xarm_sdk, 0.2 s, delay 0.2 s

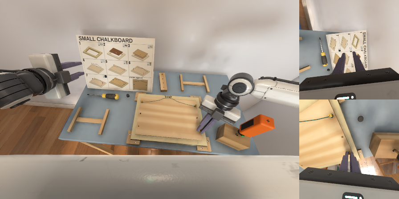R 308 -241 55, -26 18 -95, -57 -82 0, 8. L 501 296 251, 85 0 -52, 52 -1 85, 30. Base. Head 0 57. Camera 140 0 570, 55 0 -84, 0 -100 0
right.set_servo_cartesian([308.5, -241.4, 54.8, 179.9, 18.2, -34.8])
right.set_gripper_position(52)
left.set_servo_cartesian([501.3, 296.0, 251.3, 121.5, -0.2, 89.6])
left.set_gripper_position(196)
base.move(0.0, 0.0, 0.0)
head.move(0.1, 56.9)

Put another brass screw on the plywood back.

right.set_servo_cartesian([308.4, -241.7, 51.8, 179.9, 18.2, -34.9])
right.set_gripper_position(0)
left.set_servo_cartesian([501.3, 296.1, 251.3, 121.5, -0.2, 89.6])
base.move(-0.1, 0.0, 0.0)
